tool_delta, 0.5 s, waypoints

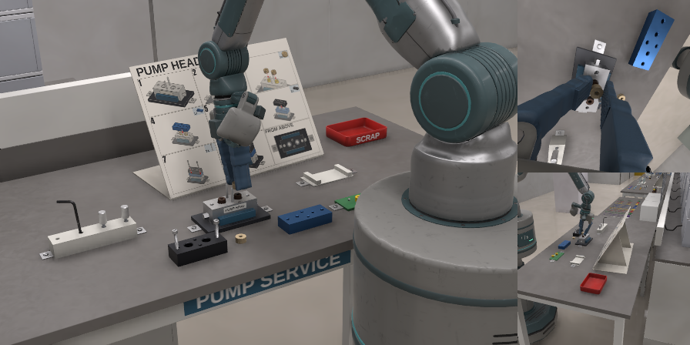R -53 595 1352, 11 98 -19, 47 -22 -86, 19. Base. Camera 675, -1 39 92, 100 3 0

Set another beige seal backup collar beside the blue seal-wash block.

R507579494500499500490 B500500500
